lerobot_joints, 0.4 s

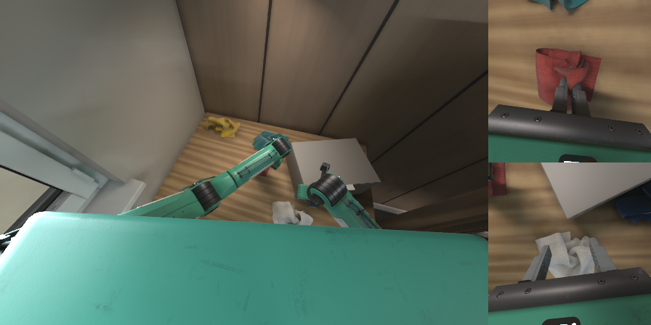R joints -4 35 -28 137 18 -103 51, 365 -232 961, 25 -4 -97, -14 -99 0, 60. L joints 34 -12 -52 58 4 -96 23, 574 -74 839, 14 26 -96, -43 -86 -29, 7. Torso joints 815. Base. Head 3 58. Camera 123 1 1592, 53 3 -85, 5 -100 0
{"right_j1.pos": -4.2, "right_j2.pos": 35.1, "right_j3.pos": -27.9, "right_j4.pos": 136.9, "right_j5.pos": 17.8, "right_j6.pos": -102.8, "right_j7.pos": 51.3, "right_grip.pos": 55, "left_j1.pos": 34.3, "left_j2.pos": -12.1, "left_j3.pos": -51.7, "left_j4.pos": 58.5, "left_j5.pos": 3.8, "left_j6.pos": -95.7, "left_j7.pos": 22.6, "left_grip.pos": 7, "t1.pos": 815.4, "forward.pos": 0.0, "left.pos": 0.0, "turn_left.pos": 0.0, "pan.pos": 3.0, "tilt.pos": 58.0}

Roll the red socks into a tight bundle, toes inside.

{"right_j1.pos": -4.2, "right_j2.pos": 35.2, "right_j3.pos": -27.8, "right_j4.pos": 136.9, "right_j5.pos": 17.9, "right_j6.pos": -102.8, "right_j7.pos": 51.3, "right_grip.pos": 55, "left_j1.pos": 34.3, "left_j2.pos": -12.7, "left_j3.pos": -51.8, "left_j4.pos": 57.9, "left_j5.pos": 3.5, "left_j6.pos": -95.6, "left_j7.pos": 22.9, "left_grip.pos": 20, "t1.pos": 815.2, "forward.pos": 0.0, "left.pos": 0.0, "turn_left.pos": 0.0, "pan.pos": 2.8, "tilt.pos": 58.0}
